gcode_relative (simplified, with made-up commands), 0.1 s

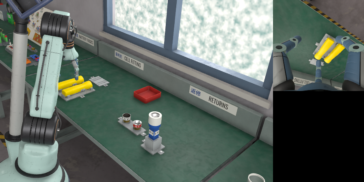R 209 435 190, 1 0 -100, -23 97 0, 103, tips 0 -60 147, 51 30 147, -52 30 147. Base. Camera -163 -933 866, 43 76 -49, 88 -48 4

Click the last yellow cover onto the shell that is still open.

G91 G1 X-0.1 Y-0.4 Z0.1
